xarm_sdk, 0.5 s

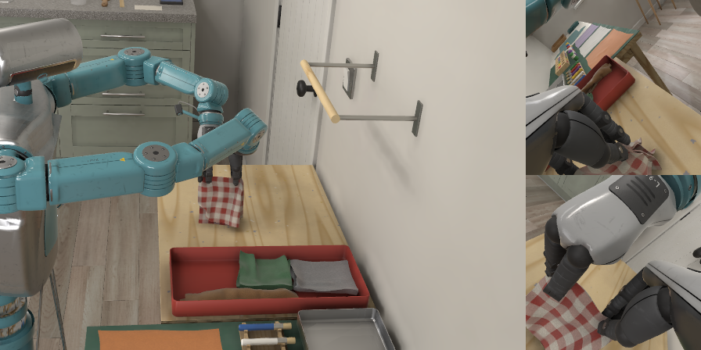R 604 98 126, 0 0 -100, 5 100 0, 0, tips 14 36 124, 18 50 125, 5 48 124. L 522 102 126, 0 1 -100, 6 100 1, 0, tips 12 -36 125, 24 -46 124, 4 -50 126. Base. Camera 358 -1572 1019, 17 87 -46, 99 -15 8
right.set_servo_cartesian([604.3, 98.0, 126.1, 179.7, 0.2, 176.9])
right.set_gripper_position(0)
right.move_thumb(14.1, 35.8, 124.1)
right.move_index(18.1, 50.0, 124.9)
right.move_middle(4.9, 48.3, 124.2)
left.set_servo_cartesian([522.5, 101.8, 126.2, 179.6, 0.2, 176.6])
left.set_gripper_position(0)
left.move_thumb(12.0, -36.2, 125.2)
left.move_index(23.7, -46.3, 124.4)
left.move_middle(3.6, -49.6, 126.2)
base.move(0.0, 0.0, 0.0)

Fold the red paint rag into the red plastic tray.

right.set_servo_cartesian([604.2, 99.3, 163.4, 179.7, 0.2, 177.7])
right.move_thumb(16.9, 55.5, 116.8)
right.move_index(19.3, 37.4, 119.3)
right.move_middle(4.2, 44.7, 121.7)
left.set_servo_cartesian([522.8, 101.1, 163.3, 179.6, 0.2, 177.4])
left.move_thumb(17.1, -61.4, 115.5)
left.move_index(19.6, -36.1, 119.6)
left.move_middle(4.7, -40.8, 121.9)
base.move(0.0, 0.1, 0.0)
